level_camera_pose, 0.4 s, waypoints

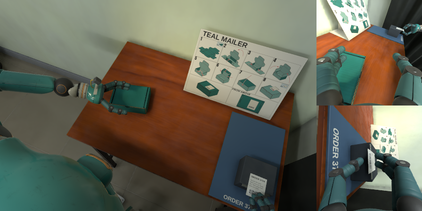R 328 808 50, -18 22 96, 10 -97 24, 26, tips 0 -22 145, 12 21 146, -12 21 147. L -145 741 421, 95 32 -4, 0 -13 -99, 111, tips 0 66 146, 12 -63 147, -12 -63 146. Base. Camera 1644, -1 89 46, 100 1 0
R582702262482522596510403524026t500500500i500500500m500500500 L464685355595532496500487401111t500500500i500500500m500500500 B500500500

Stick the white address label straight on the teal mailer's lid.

R583702264483523596510404524026t500502500i500499500m500498500 L464685355595532495499488401110t500499500m500500501
